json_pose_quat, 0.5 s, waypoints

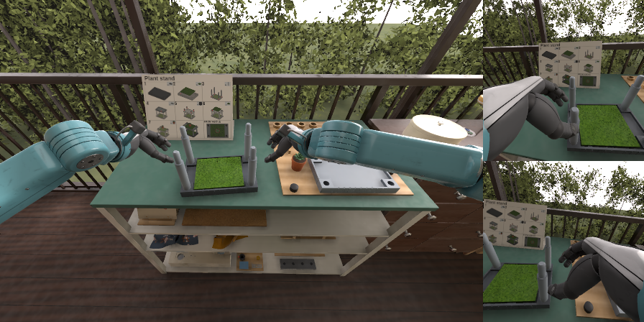R 545 -85 212, 22 55 -81, 96 -29 6, 50, tips 15 14 125, 24 79 125, 7 79 125. L 540 215 211, 28 -53 -80, -89 -46 -1, 50, tips 15 -15 124, 24 -79 125, 7 -79 125. Base. Head 0 44. Camera 140 0 558, 72 0 -69, 0 -100 0
{"right": {"position": [0.545, -0.085, 0.212], "rotation": [0.161, -0.758, -0.573, -0.266], "gripper": 0.050, "thumb": [0.015, 0.014, 0.125], "index": [0.024, 0.079, 0.125], "middle": [0.007, 0.079, 0.125]}, "left": {"position": [0.540, 0.215, 0.211], "rotation": [0.163, 0.809, -0.495, 0.272], "gripper": 0.050, "thumb": [0.015, -0.015, 0.124], "index": [0.024, -0.079, 0.125], "middle": [0.007, -0.079, 0.125]}, "base": [0.000, 0.000, 0.000], "head": [0.000, 0.761]}

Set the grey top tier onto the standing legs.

{"right": {"position": [0.471, -0.106, 0.238], "rotation": [-0.006, -0.680, -0.721, -0.131], "thumb": [0.015, 0.014, 0.124], "index": [0.024, 0.080, 0.125], "middle": [0.006, 0.079, 0.125]}, "left": {"position": [0.580, 0.098, 0.237], "rotation": [0.164, 0.765, -0.607, 0.137]}}
